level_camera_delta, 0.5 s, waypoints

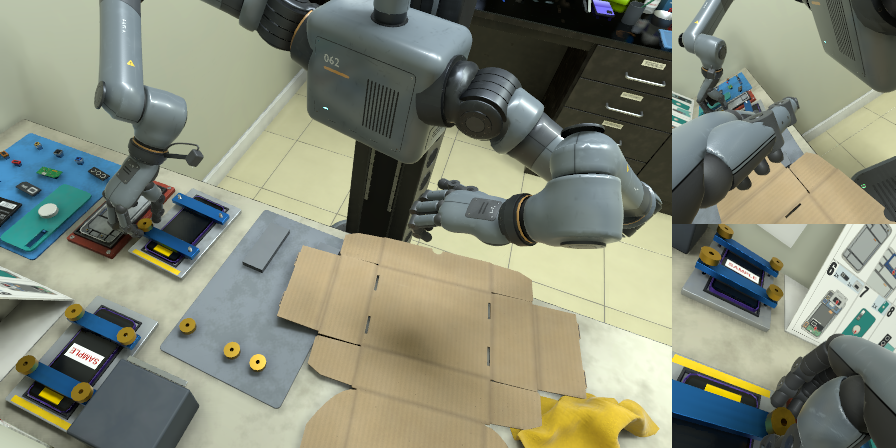R -332 643 517, 0 100 2, -69 1 -72, 25, tips 17 26 124, 25 67 125, 6 67 125, -13 40 67. L 211 513 412, 2 97 23, 88 9 -47, 0, tips 67 -95 79, 27 -81 105, 6 -85 111, -16 -79 106. Camera 1516, 4 77 64, 100 -5 0

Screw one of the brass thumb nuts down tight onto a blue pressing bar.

R499500501500473499478t500516496i499489497m500489496r500500497 L500500499t499500500i500500500m500500500r500500499
